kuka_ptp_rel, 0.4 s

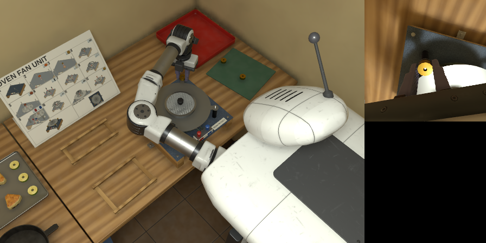R joints -27 101 85 94 79 94 -6, 738 -188 141, 0 0 -100, -88 -48 0, 26. Torso joints 641. Base. Camera -26 486 1311, 42 -37 -83, -66 -75 0

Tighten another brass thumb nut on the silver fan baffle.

PTP_REL {A1 0.10, A2 -2.11, A3 -1.98, A4 0.24, A5 1.94, A6 2.16, A7 49.77}
GRIP(0.2)
